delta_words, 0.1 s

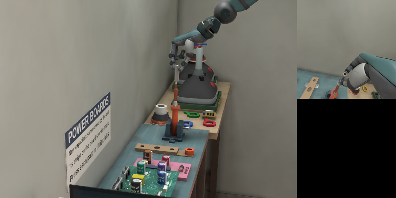R 102 403 1601, -23 94 -27, -84 -5 54, 3, tips 16 34 124, 16 59 126, 7 44 65. Camera 657, 0 31 95, 100 -2 0

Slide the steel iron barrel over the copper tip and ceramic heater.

R right 1 down 23 close 3t501506498i500494498m500500500
